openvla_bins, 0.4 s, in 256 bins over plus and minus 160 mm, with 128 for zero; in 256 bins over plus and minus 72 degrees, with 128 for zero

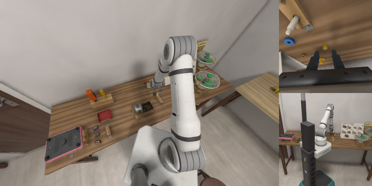R 117 -60 935, -6 10 99, -99 10 -7, 34. Base. Head 17 56. Camera 795, 0 -57 -82

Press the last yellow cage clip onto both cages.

127 131 157 128 128 128 79 128 128 128 128 128
